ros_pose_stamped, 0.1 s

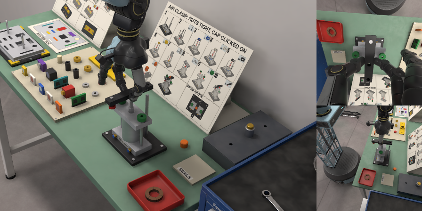R 614 -192 205, 0 0 -100, -1 100 0, 19, tips 0 -22 175, 30 95 176, 0 20 177, -30 94 176. Base. Camera -7 -1116 981, 50 63 -60, 80 -60 4
pose: {position: {x: 0.6139, y: -0.1923, z: 0.2053}, orientation: {x: -0.006, y: 1.000, z: -0.001, w: 0.001}}
gripper: {position: 0.0192}
thumb: {thumb_x: 0.0000, thumb_y: -0.0222, thumb_z: 0.1749}
index: {index_x: 0.0303, index_y: 0.0945, index_z: 0.1762}
middle: {middle_x: 0.0000, middle_y: 0.0203, middle_z: 0.1773}
ring: {ring_x: -0.0303, ring_y: 0.0943, ring_z: 0.1764}
base: {forward: 0.0000, left: 0.0000, turn_left: 0.000}

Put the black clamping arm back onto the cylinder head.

pose: {position: {x: 0.6139, y: -0.1925, z: 0.2016}, orientation: {x: -0.003, y: 1.000, z: 0.001, w: -0.001}}
gripper: {position: 0.0047}
thumb: {thumb_x: 0.0000, thumb_y: -0.0009, thumb_z: 0.1656}
index: {index_x: 0.0303, index_y: 0.0940, index_z: 0.1758}
middle: {middle_x: 0.0000, middle_y: -0.0141, middle_z: 0.1604}
ring: {ring_x: -0.0303, ring_y: 0.0940, ring_z: 0.1765}
base: {forward: -0.0001, left: -0.0001, turn_left: 0.000}
